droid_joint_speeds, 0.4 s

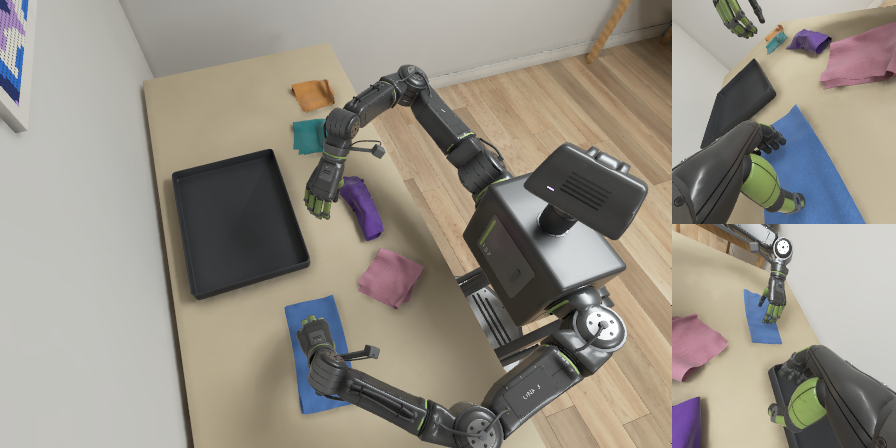R joints 132 75 -113 110 113 -66 -11, 431 -291 949, -1 1 -100, 71 71 0, 41, tips 15 19 124, 21 75 125, 4 75 125, -12 76 122, -28 78 109. L joints 81 18 -75 62 107 -73 -53, 554 6 813, 0 -2 -100, 5 100 -2, 75, tips 15 -2 124, 21 -92 125, 4 -92 125, -12 -93 122, -27 -90 109. Torso joints 257. Base. Camera 618 275 1835, -18 -49 -85, -94 33 0

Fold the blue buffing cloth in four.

[0.00, 0.00, 0.00, 0.00, 0.00, 0.00, 0.00, 0.57, 0.000, 0.000, 0.000, 0.000, 0.000, 0.000, 0.000, 0.000, 0.000, 0.000, 0.000, 0.000, 0.000, 0.000, 0.000, -0.04, -0.09, 0.02, -0.22, 0.04, -0.12, -0.30, 0.21, 0.000, 0.000, 0.000, 0.000, 0.000, 0.000, 0.000, 0.000, 0.000, 0.000, 0.000, 0.000, 0.000, 0.000, 0.000, 0.000, 0.000, 0.000, 0.000]
